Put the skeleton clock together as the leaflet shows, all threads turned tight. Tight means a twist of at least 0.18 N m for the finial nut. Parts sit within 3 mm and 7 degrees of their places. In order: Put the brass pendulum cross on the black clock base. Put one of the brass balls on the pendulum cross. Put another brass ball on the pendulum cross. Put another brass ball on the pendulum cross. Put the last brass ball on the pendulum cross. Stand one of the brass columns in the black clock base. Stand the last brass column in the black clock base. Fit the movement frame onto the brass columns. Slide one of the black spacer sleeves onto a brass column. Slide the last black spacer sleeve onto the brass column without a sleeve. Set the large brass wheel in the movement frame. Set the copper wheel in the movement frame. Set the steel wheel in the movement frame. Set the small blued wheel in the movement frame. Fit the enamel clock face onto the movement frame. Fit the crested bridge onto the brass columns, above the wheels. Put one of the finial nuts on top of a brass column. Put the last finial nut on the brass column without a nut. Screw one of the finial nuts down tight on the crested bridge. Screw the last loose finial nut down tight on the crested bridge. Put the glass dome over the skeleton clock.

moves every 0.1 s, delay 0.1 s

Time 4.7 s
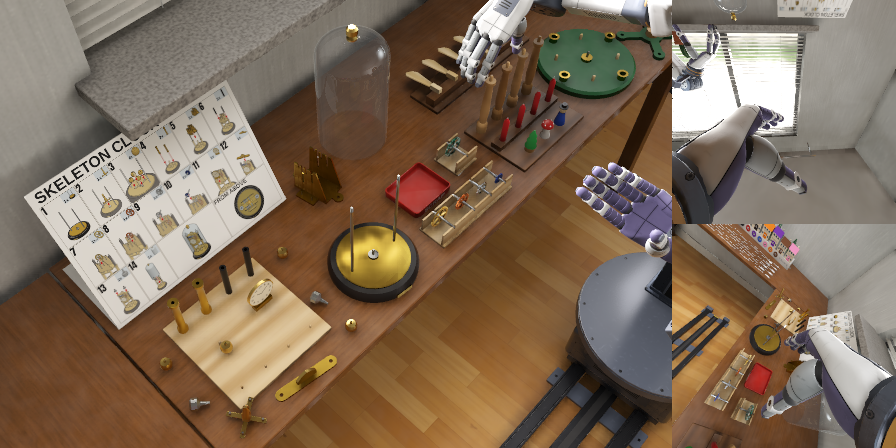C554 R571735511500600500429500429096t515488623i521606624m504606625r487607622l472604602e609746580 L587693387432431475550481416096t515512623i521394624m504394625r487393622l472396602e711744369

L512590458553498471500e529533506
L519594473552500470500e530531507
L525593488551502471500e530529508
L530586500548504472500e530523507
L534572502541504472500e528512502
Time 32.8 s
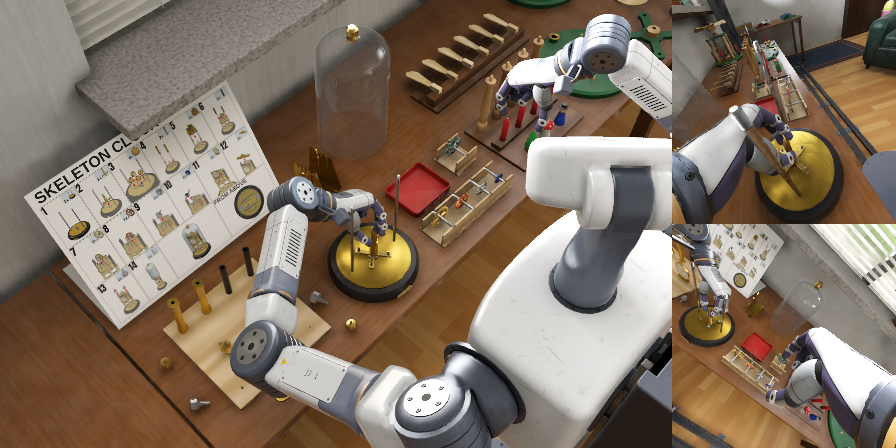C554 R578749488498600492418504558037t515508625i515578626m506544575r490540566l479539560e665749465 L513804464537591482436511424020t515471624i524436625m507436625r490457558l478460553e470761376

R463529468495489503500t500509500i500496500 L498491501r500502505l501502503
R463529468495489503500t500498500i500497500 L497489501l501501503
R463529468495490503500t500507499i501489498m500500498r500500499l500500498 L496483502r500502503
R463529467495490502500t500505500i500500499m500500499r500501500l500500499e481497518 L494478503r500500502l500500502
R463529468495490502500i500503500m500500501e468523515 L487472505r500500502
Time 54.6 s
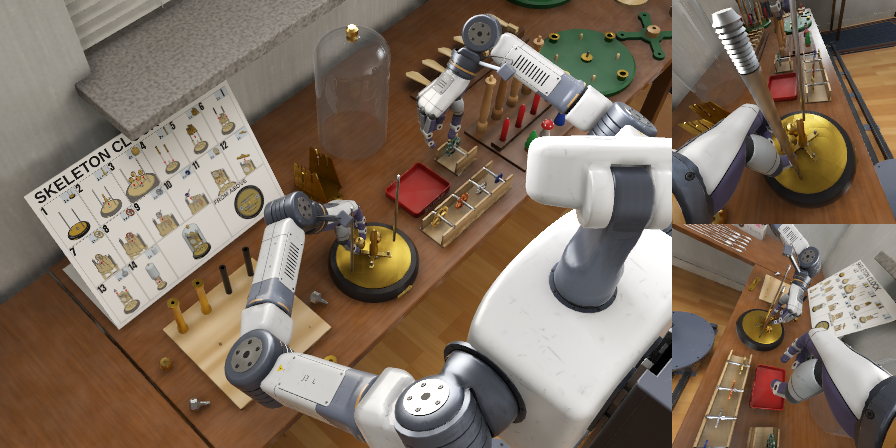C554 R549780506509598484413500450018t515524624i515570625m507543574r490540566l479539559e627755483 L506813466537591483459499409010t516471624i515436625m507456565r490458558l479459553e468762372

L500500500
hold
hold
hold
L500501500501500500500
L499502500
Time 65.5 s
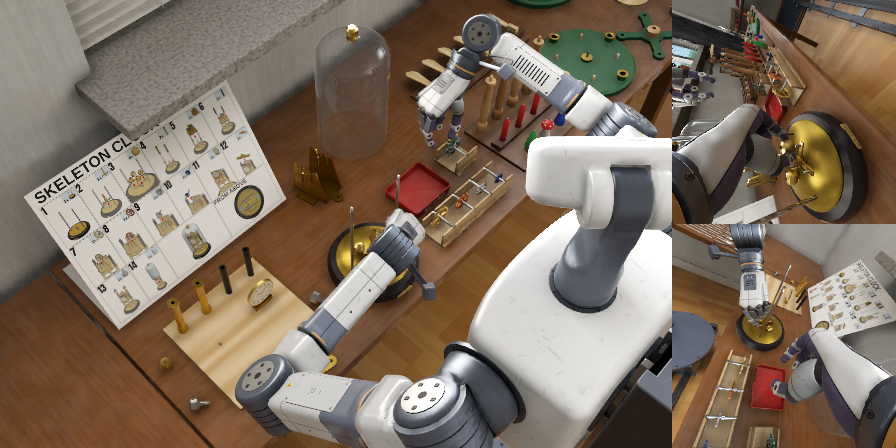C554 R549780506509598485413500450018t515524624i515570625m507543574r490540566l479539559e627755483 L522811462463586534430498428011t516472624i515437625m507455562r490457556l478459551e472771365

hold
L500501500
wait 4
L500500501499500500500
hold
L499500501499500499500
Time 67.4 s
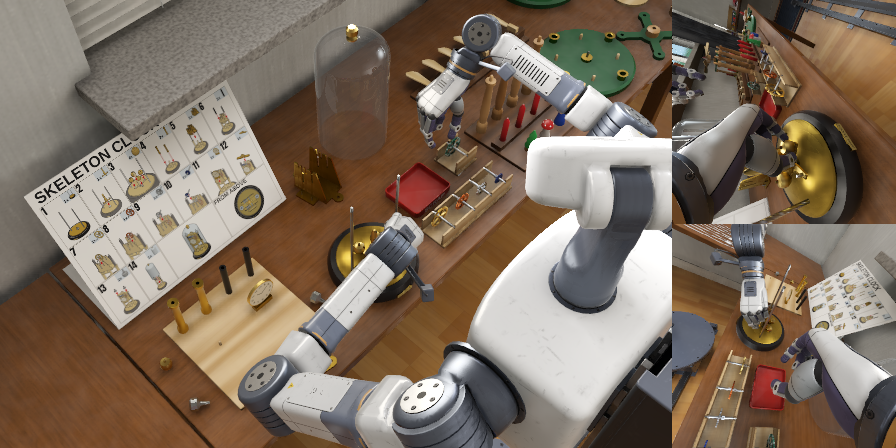C554 R549780506509598484413500450018t515524624i515570625m507543574r490540566l479539559e627755483 L522816462463587532430497428011t516472624i515437625m507455562r490457556l478459551e473772365

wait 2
L500500500t500495499i500505499
Lt499500500i500501500
Lt500502500i500498500
Lt500504500i500496500
Lt500504500i500496500
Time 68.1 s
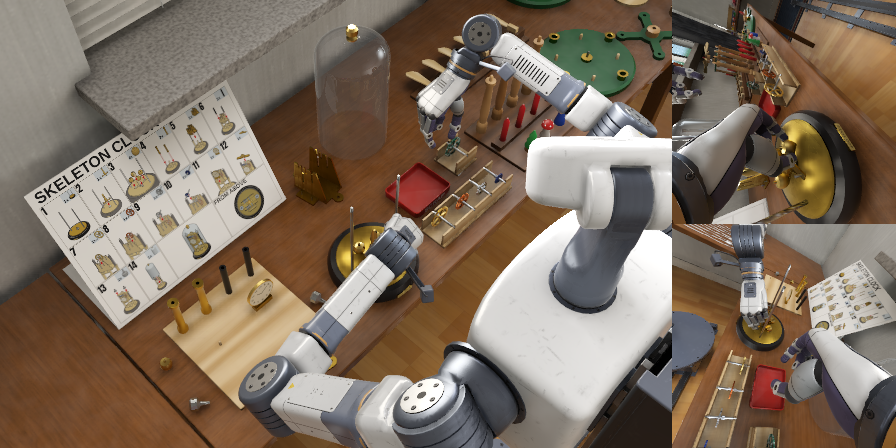C554 R549780506509598484413500450018t515524624i515570625m507543574r490540566l479539559e627755483 L522816462463587532430497428013t515473625i515436625m507455562r490457556l478459551e473772365

Li500497500m500500501r500501501l500500501
Lt500501500i500498500m500501505r500502503l500500503
Li500498500m500502507r500503504l500501503
L500499499m500502507r500501506l501502505
L501497499r500501504l500501503
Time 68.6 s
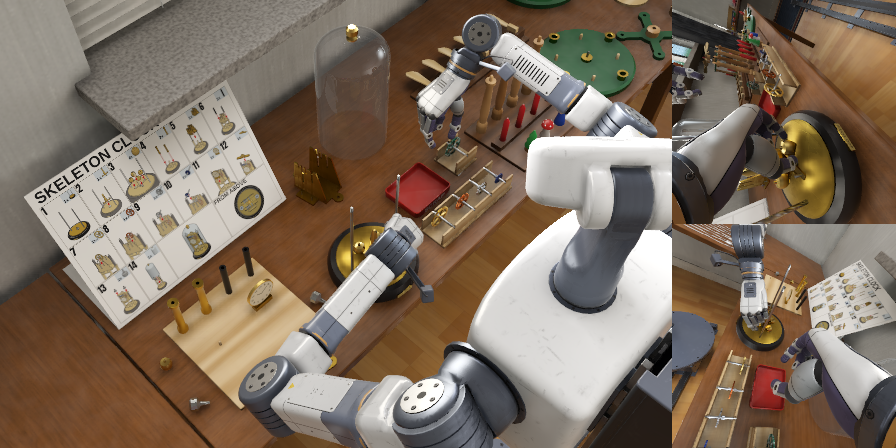C554 R549780506509598484413500450018t515524624i515570625m507543574r490540566l479539559e627755483 L522816462463587532430497428018t515477625i515431625m507456567r490459559l478459554e473772365

L501493499m500501503l500500503
L502490498m500500502r500500502l500500502e496493504
L503486497m500500502r500500502e495492504
L503481495m500499502r500500502l501500501e495492503
L497479490500499500500t500502500i500498500r500500502l501500501e493495496
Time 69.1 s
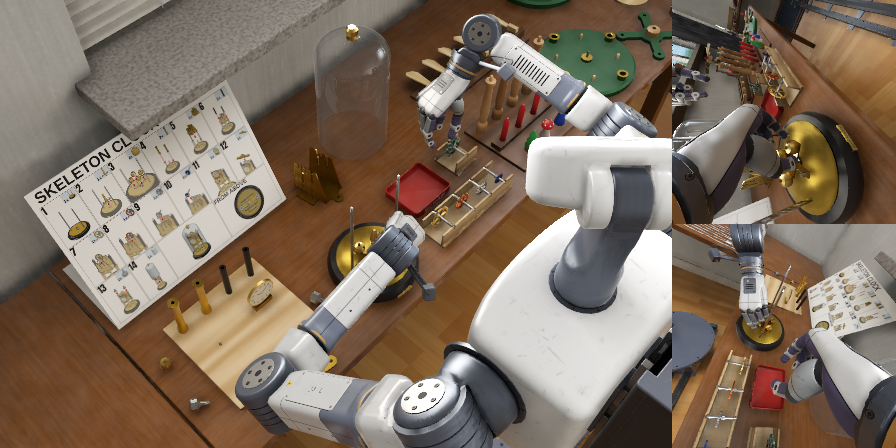C554 R549780506509598485413500450018t515524624i515570625m507543574r490540566l479539559e627755483 L523812461463587532430497428018t515477624i515430625m507458572r490460564l478460558e471770366

L487482481500497501500e487495485
L476490471501496502500t500502500i500498500m500499501l500501501
L467496464502494503500
L462500460502494503500
L460502460502493503500
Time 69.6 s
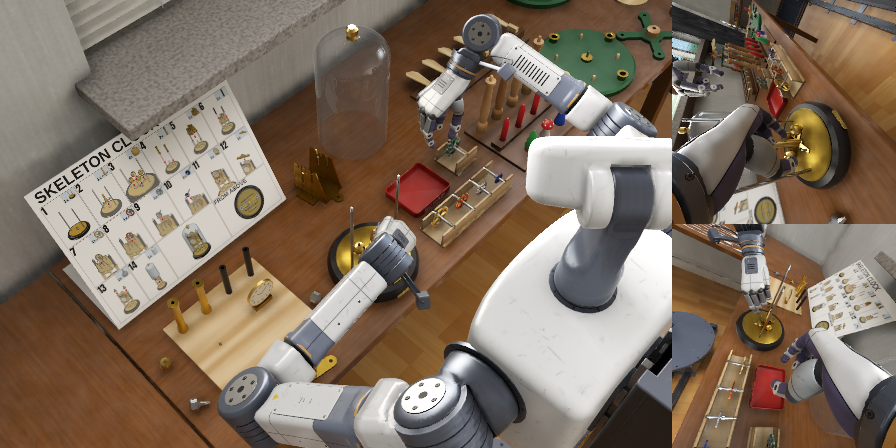C554 R549780506509598484413500450018t515524624i515570625m507543574r490540566l479539559e627755483 L515805451460586531434497425022t515479624i515427625m507456574r490460566l478461560e465768356

L460502460502493503500
L460502460502493503500
L459501460502494503500
L459501461502494503500
L457502464502493503500e492479451
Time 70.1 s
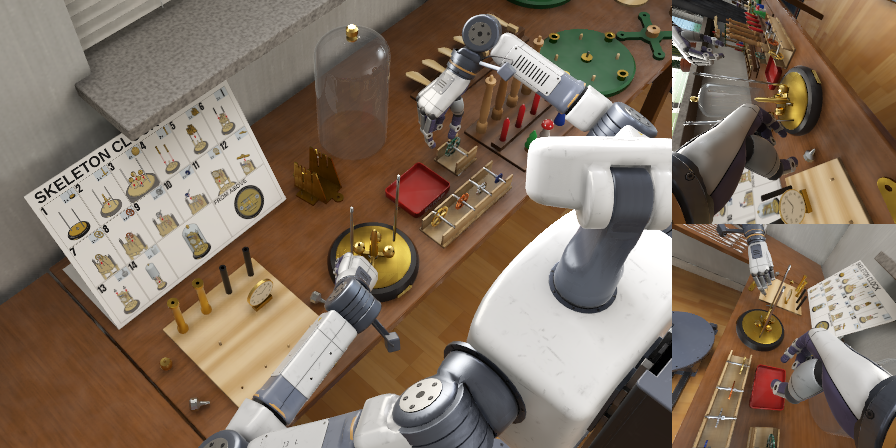C554 R549780506509598484413500450018t515524624i515570625m507543574r490540566l479539559e627755483 L495806432452583530443497418022t515479624i515427625m507456574r490460566l478461560e457764330

L455503467502493503500
L452504471502493504500
L450504476502493504500
L448505481502493503500
L446506485502493503500
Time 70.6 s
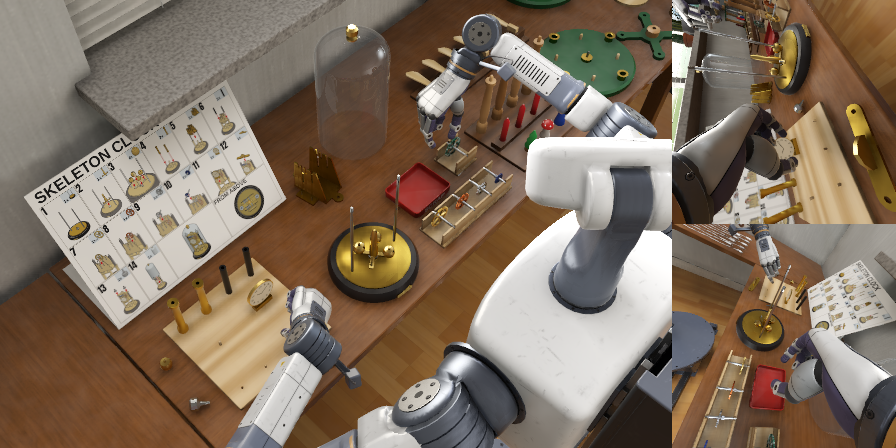C554 R549780506509598484413500450018t515524624i515570625m507543574r490540566l479539559e627755483 L472807416445579527453497412022t515479624i515427625m507456574r490460566l478461560e455754308

L445506487502493503500
L444506488502493504500
L445506488502494503500
L446506489502494503500
L446505489502493503500
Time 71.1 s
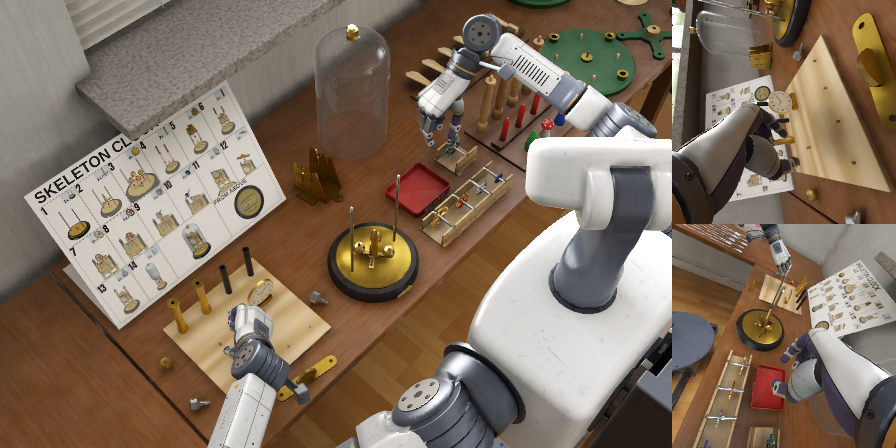C554 R549780506509598484413500450018t515524624i515570625m507543574r490540566l479539559e627755483 L445810410438575523463498407022t515479624i515427625m507456574r490460566l478461560e455747299

L448505489502493503500
L453507490502494503500
L460511493502496503500
L473514497
L485514499500499501500
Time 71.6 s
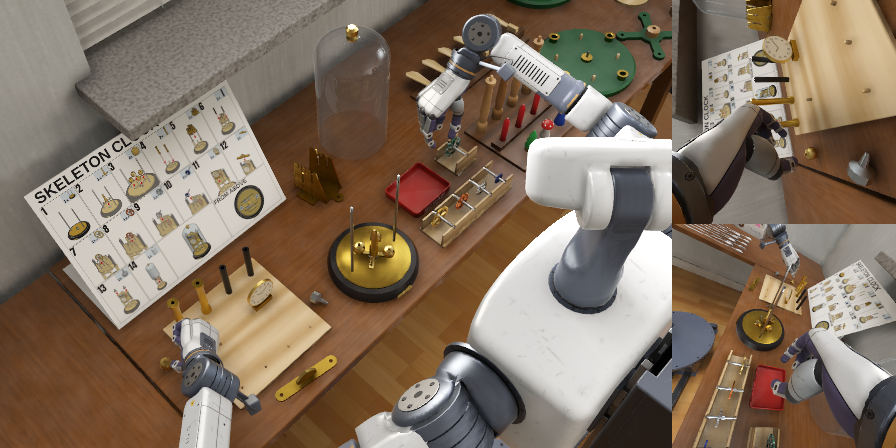C554 R549780506509598485413500450018t515524624i515570625m507543574r490540566l479539559e627755483 L420813405433571519473500404022t515479624i515427625m507456574r490460566l478461560e455746298

L494511501
L498508501
L499504500
L499502500
hold
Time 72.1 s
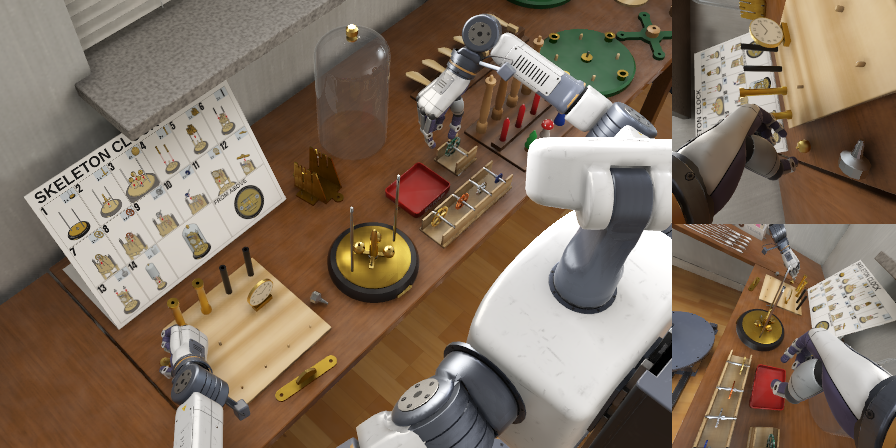C554 R549780506509598485413500450018t515524624i515570625m507543574r490540566l479539559e627755483 L416818405432571519474500404022t515479624i515427625m507456574r490460566l478461560e455748300

hold
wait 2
L497507502
L493515503
L492519503
L492517502
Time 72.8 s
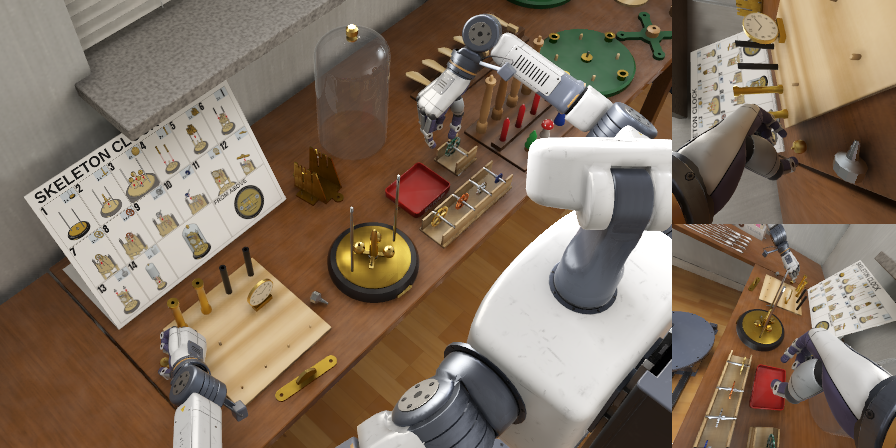C554 R549780506509598485413500450018t515524624i515570625m507543574r490540566l479539559e627755483 L414822406432571519474500404022t515479624i515427625m507456574r490460566l478461560e455750301

L494514501
L496511500
L498506500
hold
hold
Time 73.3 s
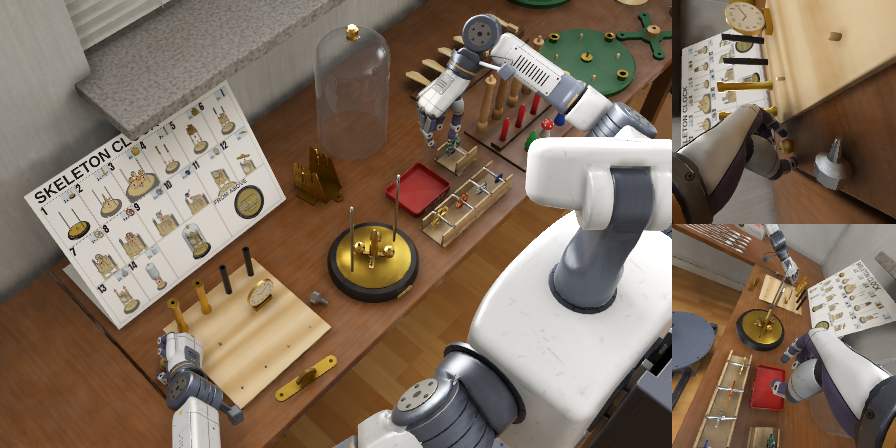C554 R549780506509598485413500450018t515524624i515570625m507543574r490540566l479539559e627755483 L412827406432571519474500404022t515479624i515427625m507456574r490460566l478461560e456754304

Lt500494500i500506500
L500500500i500510500
Li500505500
Lt500495500i500505500
Lt500496500i500503500
Lt500498499i500503499
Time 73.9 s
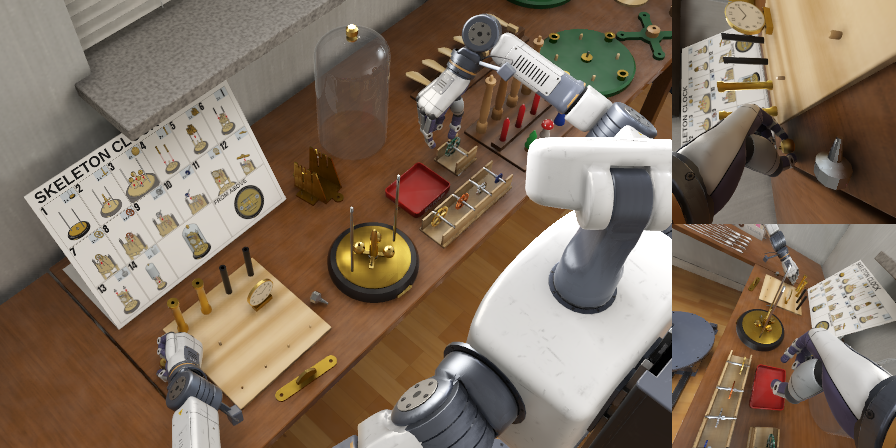C554 R549780506509598484413500450018t515524624i515570625m507543574r490540566l479539559e627755483 L412827406432571519474500404012t515472625i515435626m507456574r490460566l478461560e456754304

Lt501495498i501507498m500500498r500500499l501499498
Lt501491497i502510497m500500497r500500497
L500499500m500500497l501500497
L500495500t500491498m500500497r500500497l501500497
L500490500m500500497r500500497
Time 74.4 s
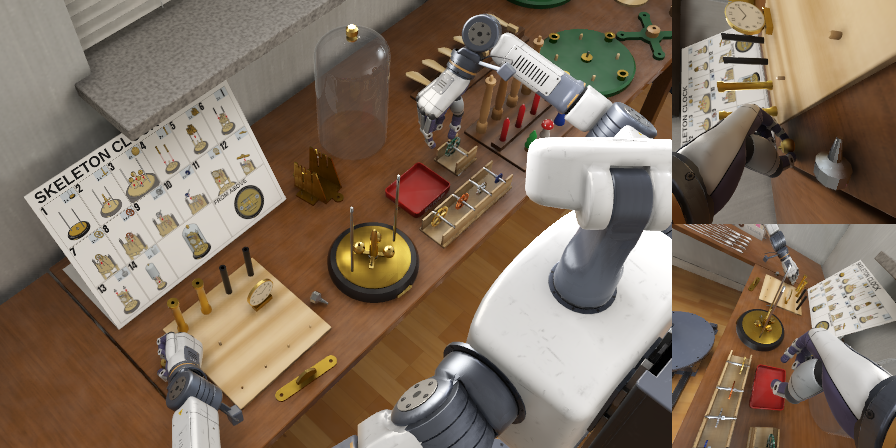C554 R549780506509598484413500450018t515524624i515570625m507543574r490540566l479539559e627755483 L412827406432571519474500404010t515471624i516437625m507456571r490460563l479461557e456754304

L500486500m500500497r500500497l500500498
L501486500m500500497r500500497l500500498e495487498
L500489501
L499493500t501491498m500500497r500499497l500499498
hold
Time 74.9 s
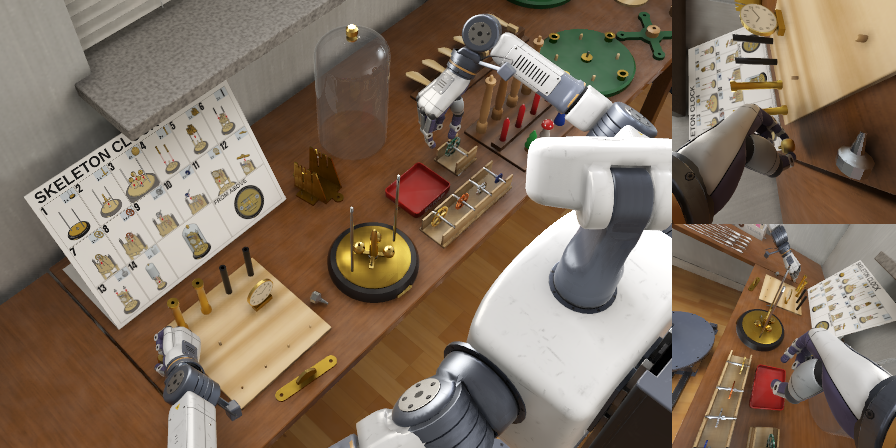C554 R549780506509598485413500450018t515524624i515570625m507543574r490540566l479539559e627755483 L412821406432571519474500404010t515471624i516436625m507456567r490460559l479460554e454749303

Lm500500497l500499498
hold
Lm500499498r500499499l500499499
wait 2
L513498505500504500500r499499499
L526496510500509500500
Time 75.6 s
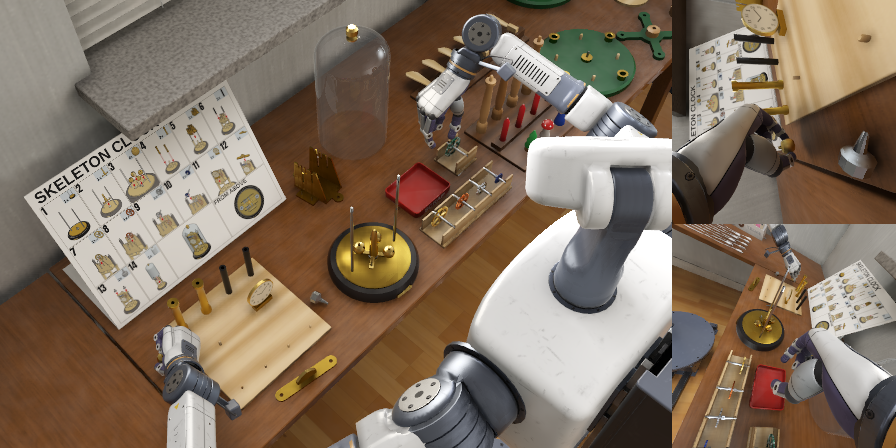C554 R549780506509598484413500450018t515524624i515570625m507543574r490540566l479539559e627755483 L412821406432571519474500404010t515471624i516436625m507455563r490458557l478458551e454749303

L539494514500514499500
L545492516500516499500
L550492518499518499500
L552492519499519499500
L552492520500519499500
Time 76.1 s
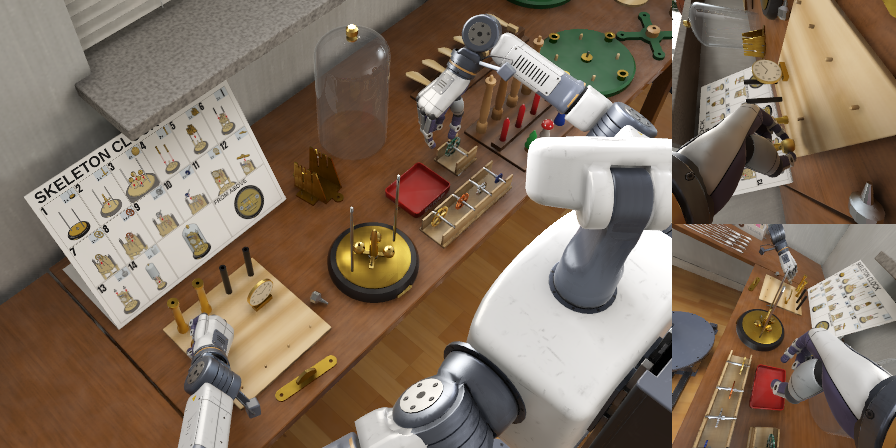C554 R549780506509598485413500450018t515524624i515570625m507543574r490540566l479539559e627755483 L430818413438571533453500412010t515471624i516436625m507455563r490458556l478458551e453745304

L553493520500519499500
L552493520500519498500
L552492520500519498500
L552492520500519499500
L552492520499519499500
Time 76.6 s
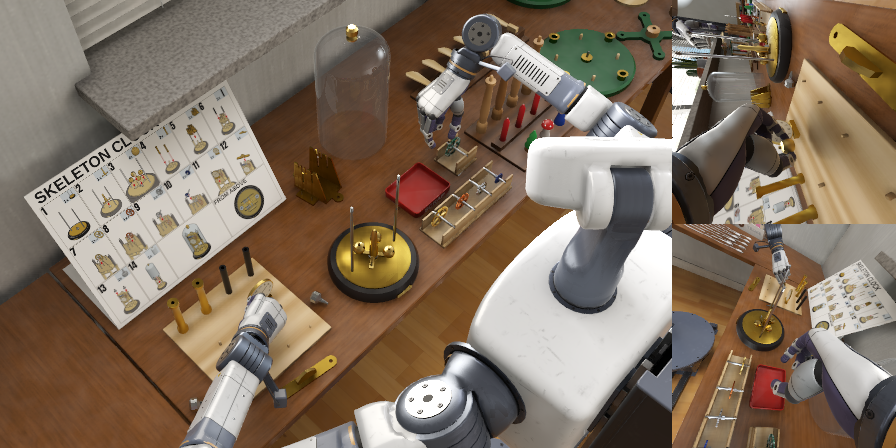C554 R549780506509598485413500450018t515524624i515570625m507543574r490540566l479539559e627755483 L456814423453572550428501431010t515471624i516436625m507455563r490458556l478458551e448740312

L552492521499519499500
L551492521500518499500
L552493521500519499500
L551493520500519498500
L550492522499519499500
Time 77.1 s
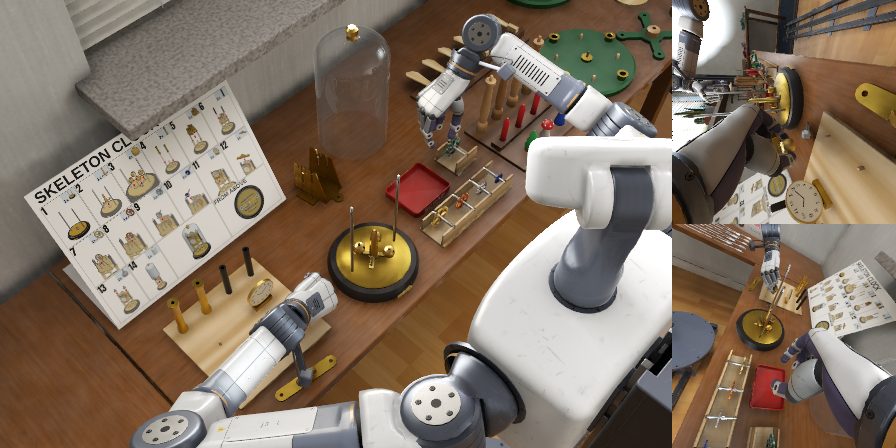C554 R549780506509598485413500450018t515524624i515570625m507543574r490540566l479539559e627755483 L483811434471573562410501457010t515471624i516436625m507455563r490458556l478458551e444733331

L550493523499518499500
L547494527500516499500
L542498530500514499500
L530501533500509499500
L519505532
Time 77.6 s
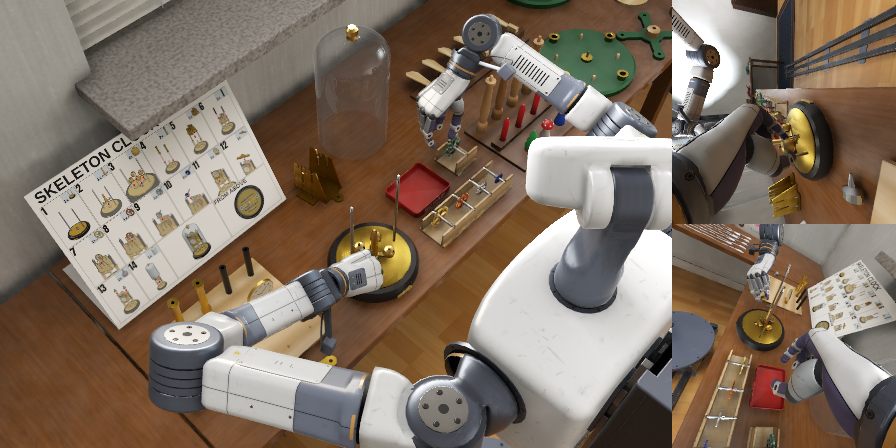C554 R549780506509598485413500450018t515524624i515570625m507543574r490540566l479539559e627755483 L507808446491573567401502485010t515471624i516436625m507455563r490458556l478458551e448723359

L509508523
L504510511500500500500
L501508503
L499505500
L500503500
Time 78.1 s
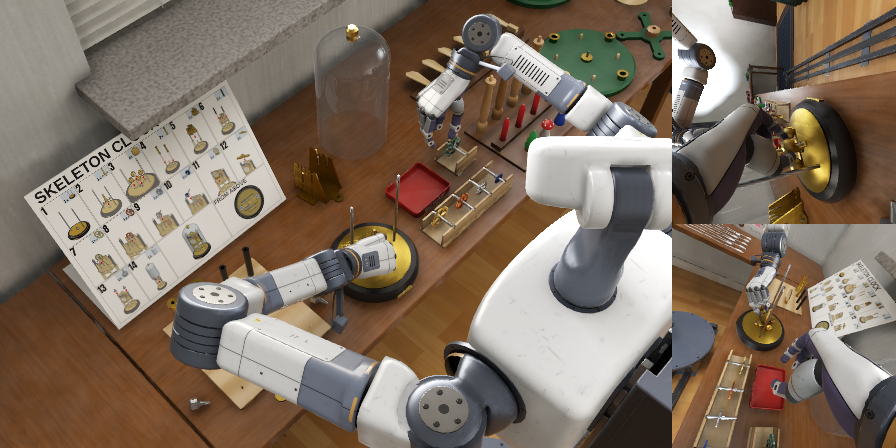C554 R549780506509598485413500450018t515524624i515570625m507543574r490540566l479539559e627755483 L513812455494574567401503488010t515471624i516436625m507455563r490458556l478458551e453724371

hold
hold
hold
hold
L500501500
L500502502
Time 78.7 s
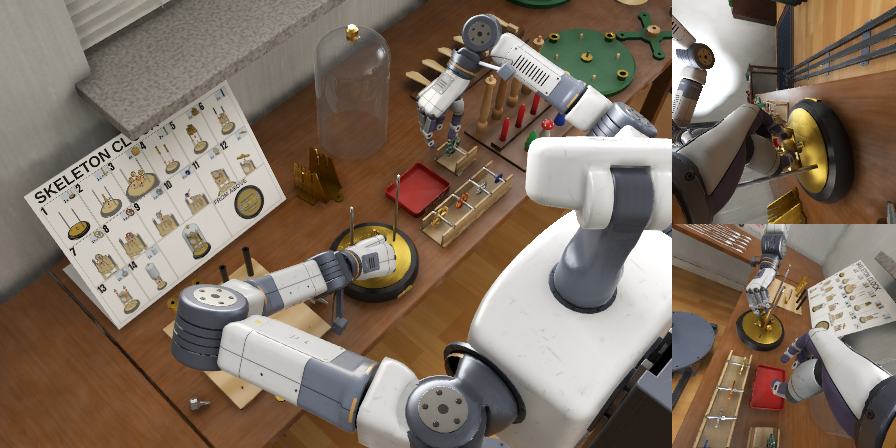C554 R549780506509598484413500450018t515524624i515570625m507543574r490540566l479539559e627755483 L513812455494574567401503488010t515471624i516436625m507455563r490458556l478458551e453725371

L500504502501500501500
L500505501
L500506500
L500505500
L500505500t502491498r500499500
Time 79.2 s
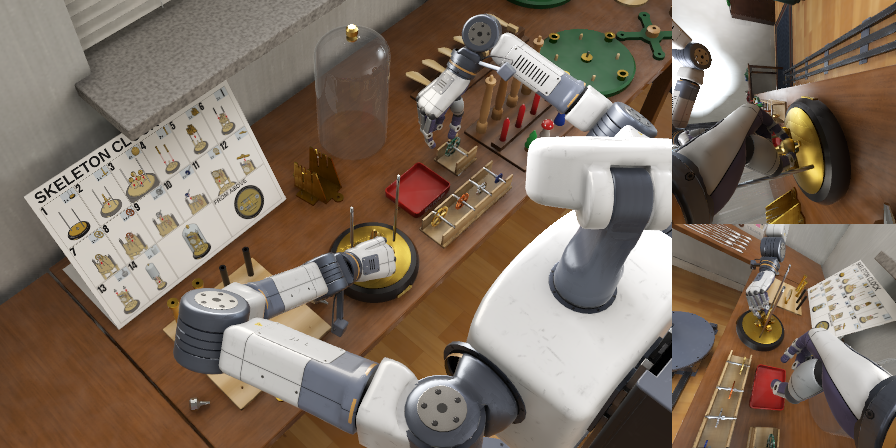C554 R549780506509598485413500450018t515524624i515570625m507543574r490540566l479539559e627755483 L513815456494573568401502488010t515471624i516436625m507455563r490458556l478458551e453727371

L500505500
L500504500
hold
L500501500
hold
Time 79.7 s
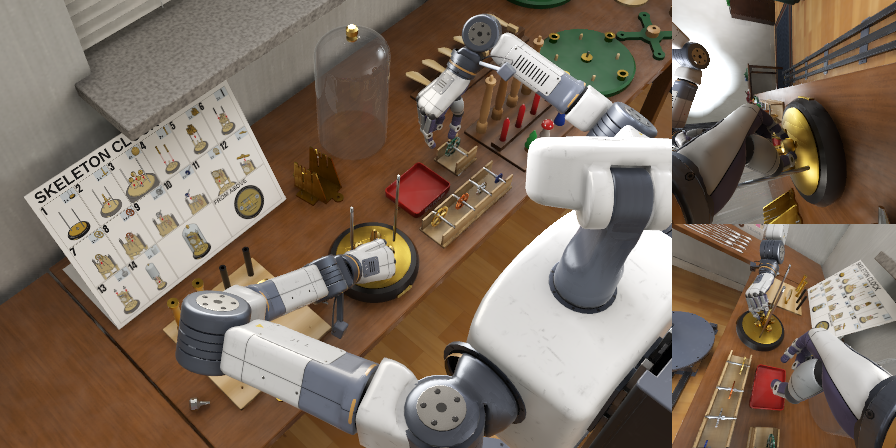C554 R549780506509598485413500450018t515524624i515570625m507543574r490540566l479539559e627755483 L513816456494573568401502488010t516471624i516436625m507455563r490457556l478458551e454729371

hold
L501501500500499500500
L502500500500497500500
L502500500500496500500
L502500499500496500500
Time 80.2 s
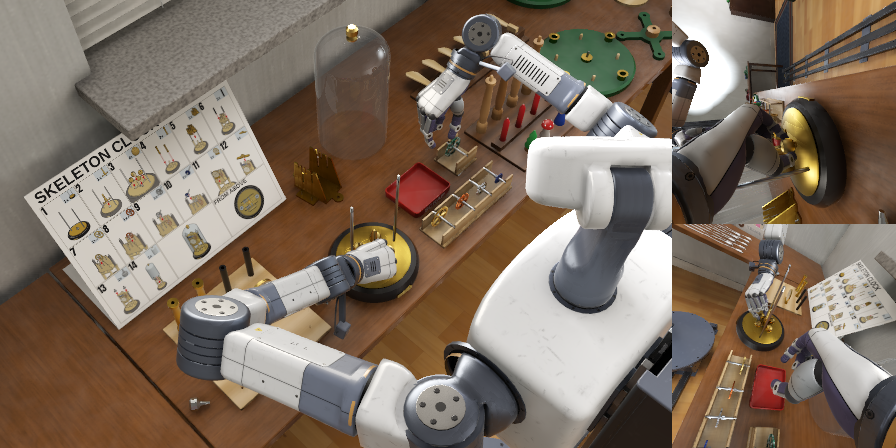C554 R549780506509598484413500450018t515524624i515570625m507543574r490540566l479539559e627755483 L513816456492573568401502486010t516471624i516437625m507455563r490457556l478458551e453731370

L502500499500496500500
L501500500500496500500
hold
hold
hold
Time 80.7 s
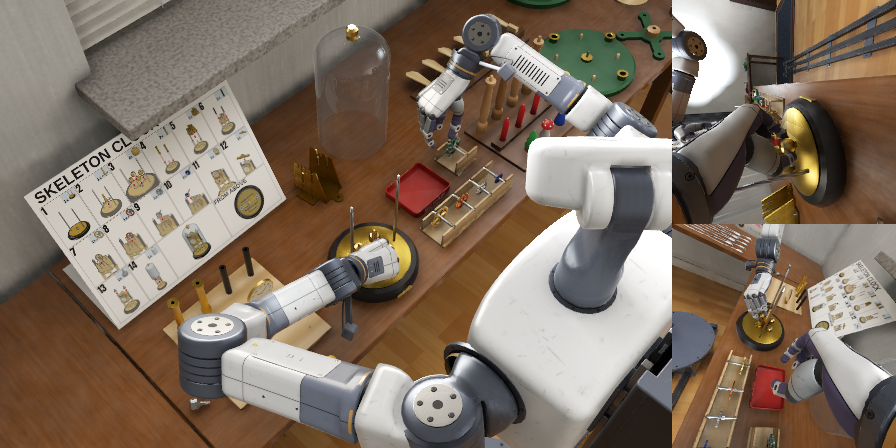C554 R549780506509598484413500450018t515524624i515570625m507543574r490540566l479539559e627755483 L513816456488573567402502480010t516471624i516437625m507455563r490457556l478458551e453737366

hold
Lt500496499i500505499
Lt500501500i500500501
Lt500502500i500498500
Lt500504500i500496500
hold
Li500497500m500500501r500500501l500500501
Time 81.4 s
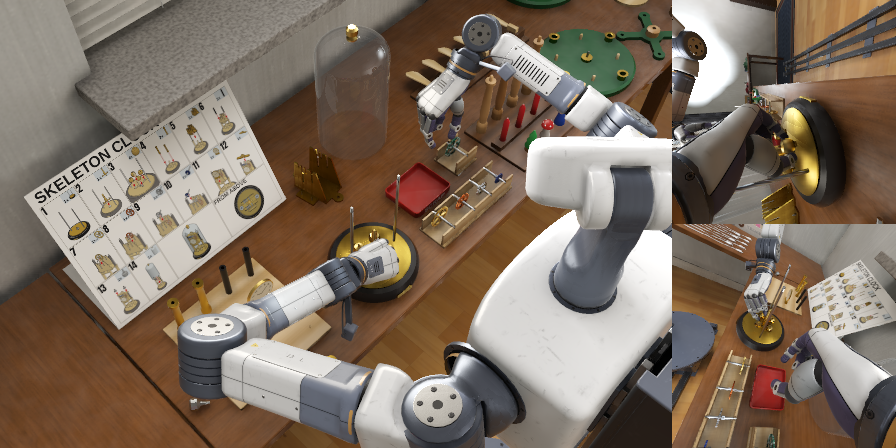C554 R549780506509598485413500450018t515524624i515570625m507543574r490540566l479539559e627755483 L513817456488573567402502480014t516473624i516434625m507455563r490457556l478458551e453737366

Li500498500m500501505r500502503l501502503
Lt499501500m500502507r500502506l501503503
L501499499m499502508r500501504l500501502
L501496498i500499500m499500506r500500502l501502503
L500493497m500500502r500500502l500499504
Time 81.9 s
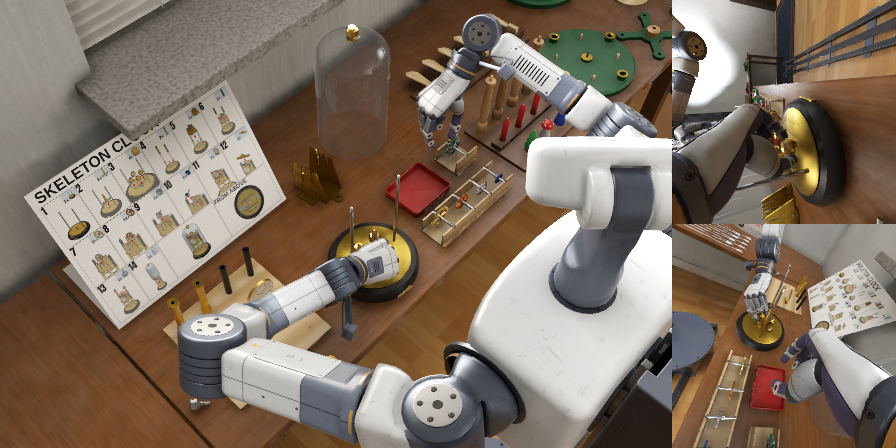C554 R549780506509598485413500450018t515524624i515570625m507543574r490540566l479539559e627755483 L513816456488573567402502480017t516476624i515431626m507457570r490459561l478461554e453737366

L500490497m500500502
L500487495i500501500m500500502r500501503l500499503
L501481492499499499500r500501503
L500482492r500500502
L501489495i499501500r500500501
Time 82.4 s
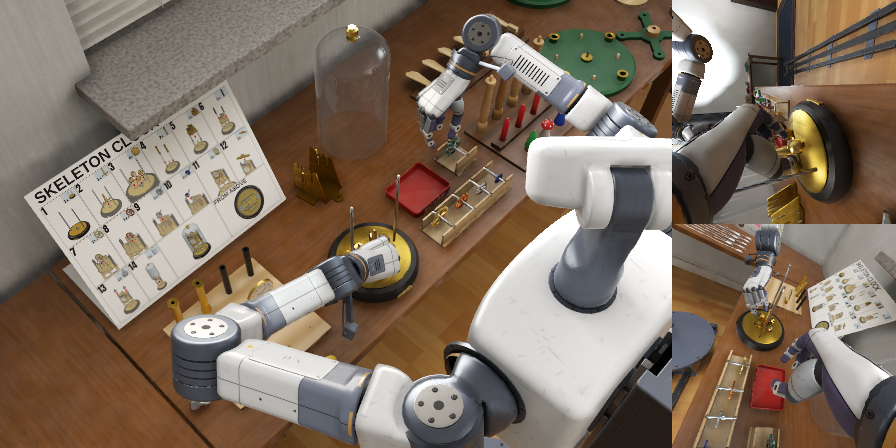C554 R549780506509598484413500450018t515524624i515570625m507543574r490540566l479539559e627755483 L514811454488573567402502480017t515476624i516430626m506457574r490460565l478460559e451733363

Lr500500501
hold
L499500501
hold
Lt499503501i501495501m500499504
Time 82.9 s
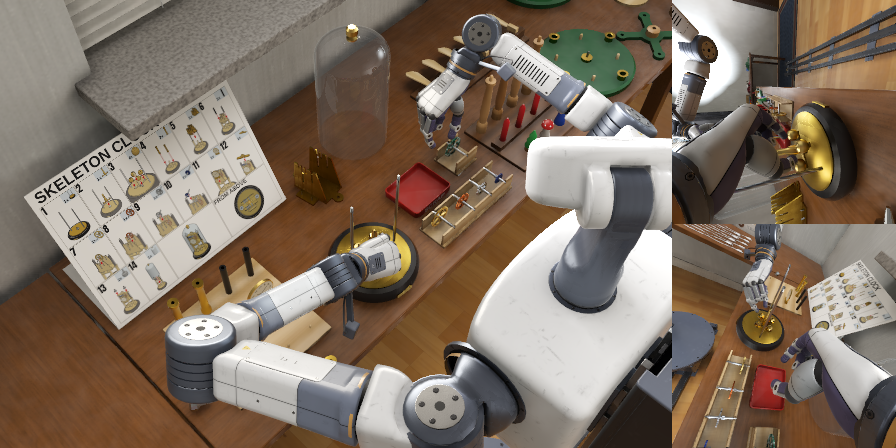C554 R549780506509598484413500450018t515524624i515570625m507543574r490540566l479539559e627755483 L514808452488574567402503480017t515476624i515431626m506457574r490460566l478460559e450731362

Lt499514502i502486502m499495522
Lt500522502i504474501m498473543
Lt501529498i505476499m497451544
Lt501522497i506483497m501445526
Lt500514497i505489497m502463507
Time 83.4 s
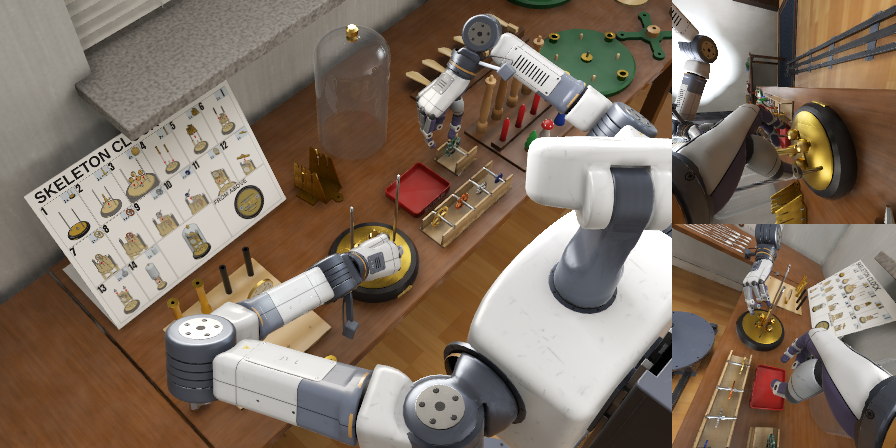C554 R549780506509598484413500450018t515524624i515570625m507543574r490540566l479539559e627755483 L514808452488574567402503480065t515498626i519405627m504432618r490460566l478460559e450731362

Lm502482500
hold
hold
L494498494498497497500t500490501i500506501m501506500
L487496488496493494500t500489501i500512501m501512500
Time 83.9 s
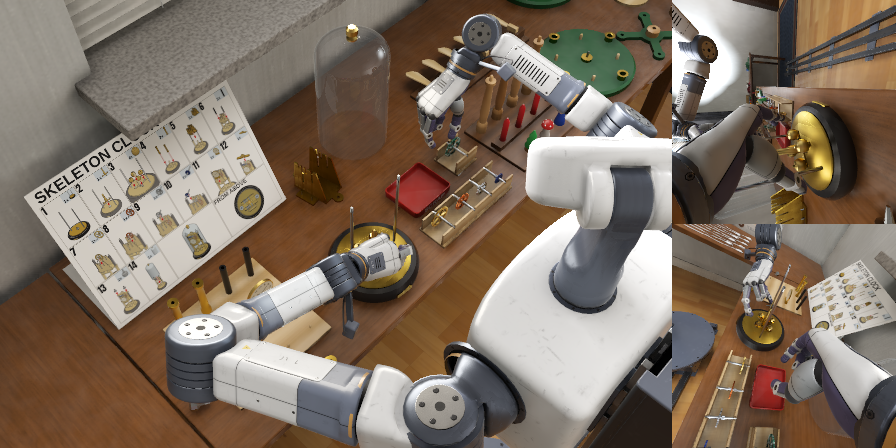C554 R549780506509598485413500450018t515524624i515570625m507543574r490540566l479539559e627755483 L514808452488574567402503480096t515512623i524395624m506394625r490460566l478460559e450731362

L479493483494489490500t500486501i500511500m500512500
L476493481493488488500t500488500i500507499m500512500
L470492483492487487500t500487500i500508499m500512500
L467493486492487487500t500487500i500511500m500512500
L464493490492486487500t500488500i500511500m500512500
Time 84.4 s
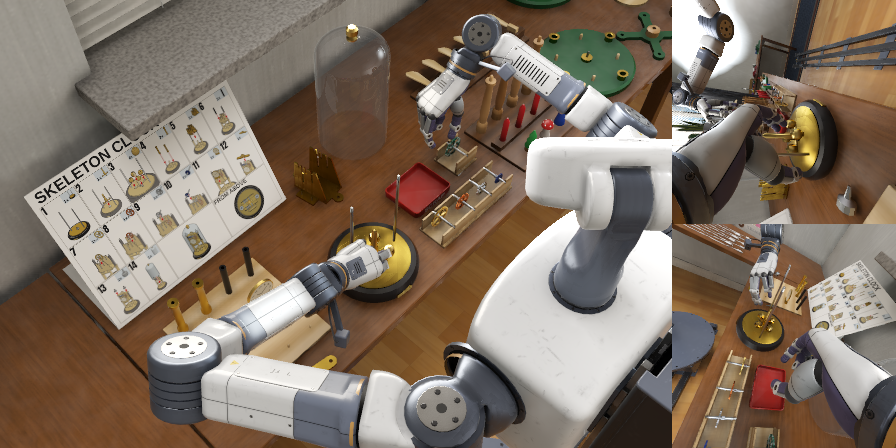C554 R549780506509598485413500450018t515524624i515570625m507543574r490540566l479539559e627755483 L504806445490582557408515463066t515493624i523410626m506412625r490460566l478460559e446726353

L463494492492486487500t500490500i500512500m500512500
L461494493491486488500t500491500i500512500m500512500
L460494493491486488500t500500499i500501500m500501500
L461493493492486487500t500494499i500503499m500503499r500500498l501500499e504472504
L461494493492486487500t500501500i500502500r500499500l500501500e502480497
